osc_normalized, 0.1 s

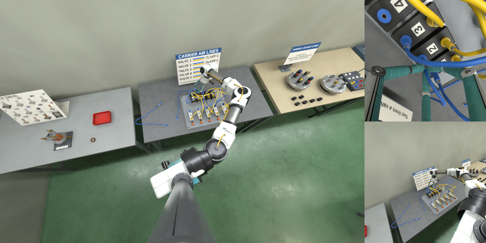R 592 -499 106, 6 28 -96, -16 95 27, 2, tips 0 -8 199, 6 5 199, -4 5 199. Base. Head -28 69. Camera 28 -40 1139, 32 -16 -93, -46 -89 0

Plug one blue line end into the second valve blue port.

[0.000, 0.000, 0.000, 0.000, 0.000, 0.000, 1.00, 0.000, -0.143, 0.035, 0.166, 0.106, 0.063, -0.156, 0.109, 0.064, 0.000, 0.000, 0.000, 0.000, 0.000]
